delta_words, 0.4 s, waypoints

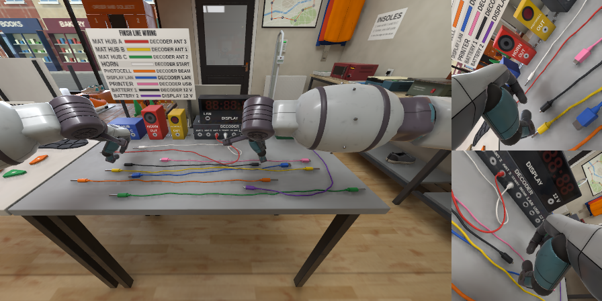R 143 340 487, 37 93 8, 0 -9 100, 7, tips 24 39 133, 26 77 136, 8 55 93. L -420 337 483, -37 92 8, -1 8 -100, 6, tips 24 -39 133, 26 -77 135, 9 -54 93. Base. Head 0 33. Camera 396, 0 55 84, 100 0 0

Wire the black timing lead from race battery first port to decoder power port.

R left 20 down 57 away 3 tipnear 1 cw 2 close 1t500500500i500500500m500500500 L right 21 down 60 away 6 ccw 6 close 1t500500500i500500500m500500500
